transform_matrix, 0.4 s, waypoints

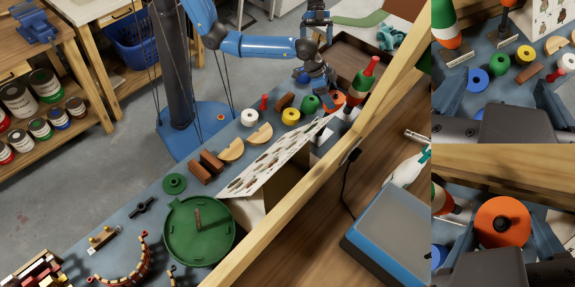R 688 -113 214, 62 10 -78, 16 -99 1, 70. L 534 122 240, 42 -66 -62, -84 -54 0, 94. Base. Camera 712 -979 1013, -29 49 -82, 86 51 0
right matrix: 0.769 0.163 0.618 0.688 0.132 -0.987 0.096 -0.113 0.625 0.008 -0.780 0.214; gripper: 0.070
left matrix: 0.329 -0.844 0.423 0.534 -0.523 -0.536 -0.663 0.122 0.787 -0.003 -0.618 0.240; gripper: 0.094
base: 0.000 0.000 0.000

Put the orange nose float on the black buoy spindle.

right matrix: 0.773 0.140 0.619 0.688 0.109 -0.990 0.088 -0.113 0.625 0.000 -0.780 0.132; gripper: 0.060
left matrix: 0.329 -0.844 0.423 0.534 -0.522 -0.536 -0.663 0.122 0.787 -0.003 -0.617 0.240
base: 0.000 0.000 0.001
